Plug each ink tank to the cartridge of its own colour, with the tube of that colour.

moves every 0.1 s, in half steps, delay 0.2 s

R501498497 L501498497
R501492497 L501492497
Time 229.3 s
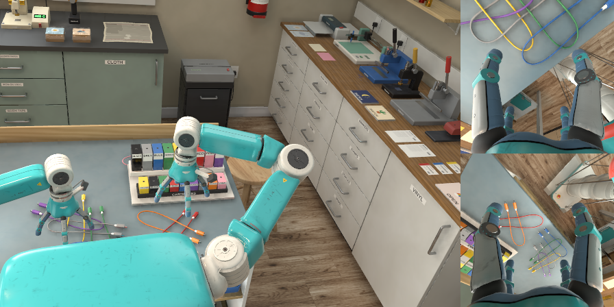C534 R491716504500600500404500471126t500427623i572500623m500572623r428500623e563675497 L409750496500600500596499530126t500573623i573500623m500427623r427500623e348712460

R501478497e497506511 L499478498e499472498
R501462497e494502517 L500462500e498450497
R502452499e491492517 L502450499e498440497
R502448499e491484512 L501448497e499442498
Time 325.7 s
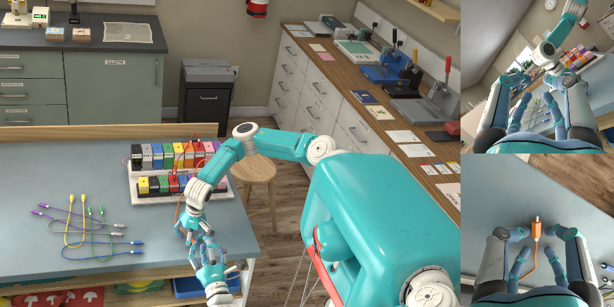C534 R500779526494600507401493508037t500475623i525500623m500526623r474500623e542713583 L510736479470473592595500531030t500521623i522500623m500478623r478500623e565728373

R501500502t500512500i488500500m500488500r512500500
Rt500505499i495500499m500495499r505500499
Rt500506497i491500496m500492496r508500496
Rt500509495i486500493m500488493r512500494
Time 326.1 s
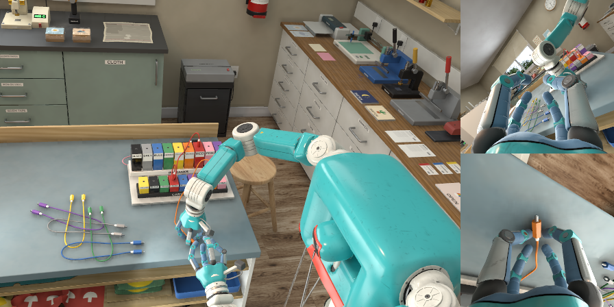C534 R500779526494600507401493510018t500484623i517500623m500516623r484500623e542713583 L510736479470473592595500531030t500521623i522500623m500478623r478500623e565728373

Rt500511495i484500492m500486493r514500493
Rt500510495r510500495
Ri485500492
Rt500510495
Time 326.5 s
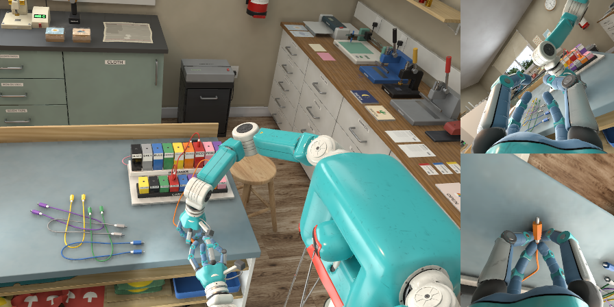C534 R500779527494600507401493510008t500486622i514500622m500508619r492500619e542713583 L510736479470473592595500531030t500521623i522500623m500478623r478500623e565728373

hold
R502494499
R502478499
R500456500
R500428500500504500500
R499404498499508498500 L500496504
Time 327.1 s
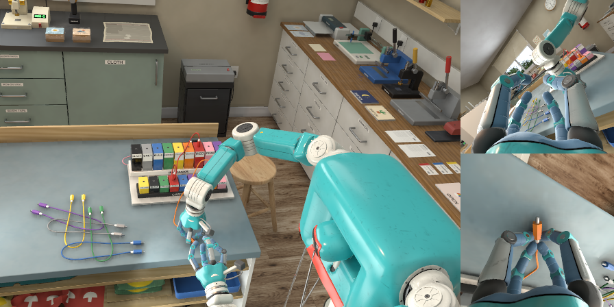C534 R500775526494600507401493510008t500486622i514500622m500508619r492500619e541711584 L510736479470473592595500531030t500521623i522500623m500478623r478500623e565728373

R499394494495512496500 L494492522
R496388493494518497500 L486484545
R494388497494522497500 L476476576
R491388500499526498500 L468470598499500498500
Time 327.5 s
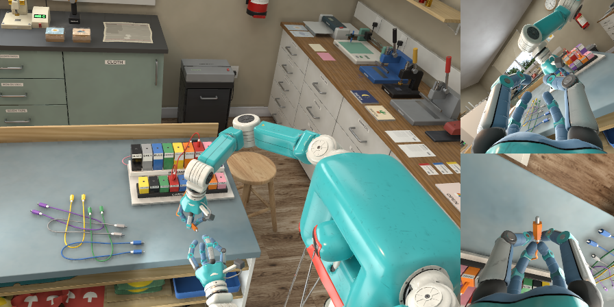C534 R499756525496600505402495517008t500486622i514500622m500508619r492500619e539702585 L509735482470473592595500531030t500521623i522500623m500478623r478500623e563727377

R485394511510526501500e480438489 L469470600
R480400518520524507500e477412483 L472472589
R480412518528522512500e479414480 L478478567
R485430511528518512500e482434476 L486486545
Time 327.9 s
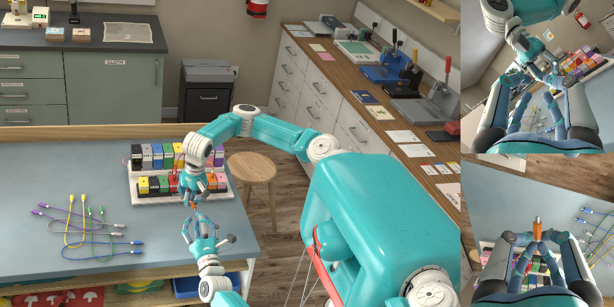C534 R496730527496599512407492537008t500486622i514500622m500508619r492500619e535687583 L502729504470474592595500531030t500522623i522500623m500478623r478500623e558723398

R496464493516510507500e484456477 L496490521
R506494478e489474481
R508502482
R503500494500500500500
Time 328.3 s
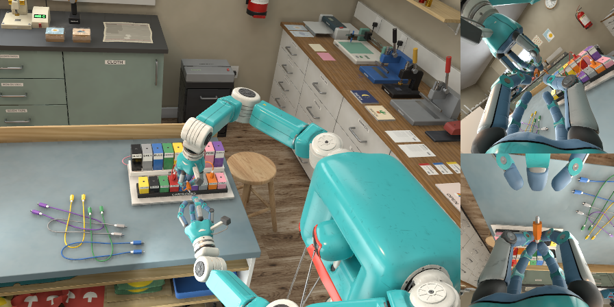C534 R494722527492597525412482543008t500486622i514500622m500508619r492500619e532676578 L500727510470474592595499531030t500522623i522500623m500478623r478500623e558721405

L501496502
R503498501
hold
hold
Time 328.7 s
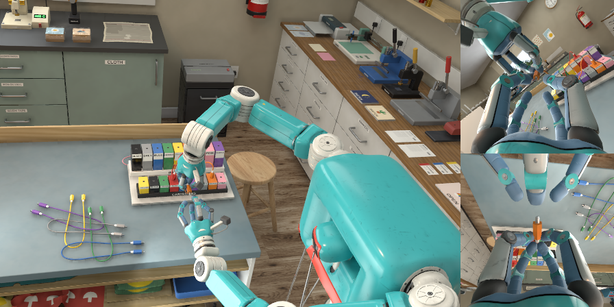C534 R494722526492597525412482543008t500486622i514500622m500508619r492500619e532676578 L499727510470474592595499531030t500521623i522500623m500478623r478500623e557721405

hold
hold
hold
hold
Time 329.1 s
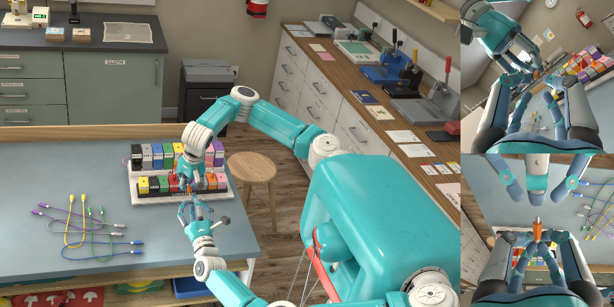C534 R494722526492597525412482543008t500486622i514500622m500508619r492500619e532676578 L499727510470474592595499531030t500522623i522500623m500478623r478500623e557721405

hold
hold
R511500482504500502500e490490483 L502496499498500501500
R517504465509500504500e482486473
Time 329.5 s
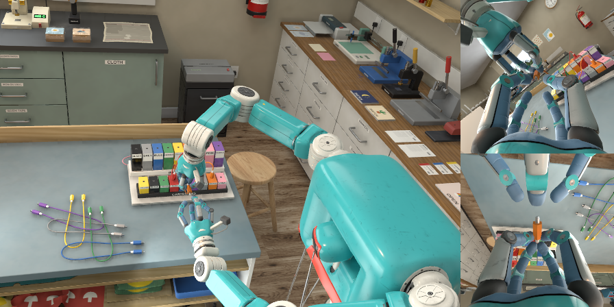C534 R494722526492597525412482543008t500486622i514500622m500508619r492500619e532676578 L499727510470474592595499531030t500522623i522500623m500478623r478500623e557721405

R517504458e480480465 L503494498
R514506464e486484476
R510504478e491494484
R506502487e494498490 Lt500496500i497500500m500505500r505500500
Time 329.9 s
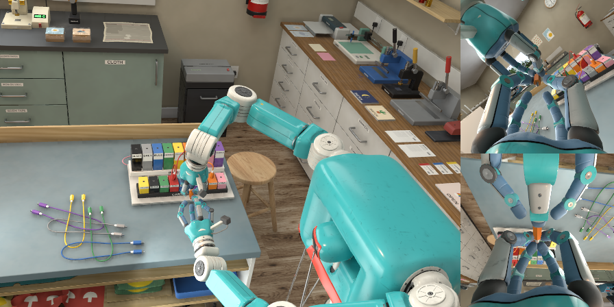C534 R497723519490595529412478542008t500486622i514500622m500508619r492500619e528673571 L500727509470474592595500531030t500522623i522500623m500478623r478500623e557721405

R505500493 Lt500495500i496500500
Lt500495500i496500500m500501500r505500500
Lt500495500i496500500r506500500
Lt500495500i496500500r506500500
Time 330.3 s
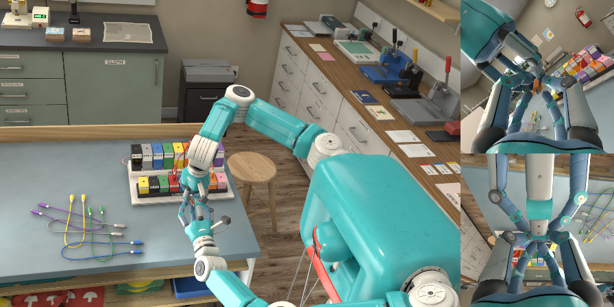C534 R498724516490595529412478542008t500486622i514500622m500508619r492500619e527672570 L500727509470475592595500531023t500517623i519500623m500480624r482500623e557721405

Lt500495500i496500500r506500500
Lt500495500i495500500r506500500
Lt500500499i495500501r506500500
Lt500501499i497500500r502500499
